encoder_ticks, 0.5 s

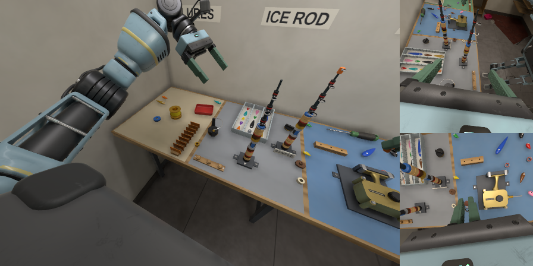R joints 120 54 -72 99 77 -87 36, 606 -312 241, 42 4 -91, 11 -99 0, 11. L joints 114 30 -45 59 112 -103 -61, 612 183 338, -12 -77 -63, -99 16 -1, 109. Torso joints 363. Base. Head 26 46. Camera 202 35 505, 63 30 -72, 44 -90 0
3408,2667,1224,3172,2925,1057,2460,11,3343,2389,1541,2716,3319,876,1359,109,363,0,0,2048,2343,2570

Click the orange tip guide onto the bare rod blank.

3485,2491,1230,3134,2934,966,2586,6,3340,2390,1541,2717,3319,877,1358,109,364,0,0,2048,2343,2569
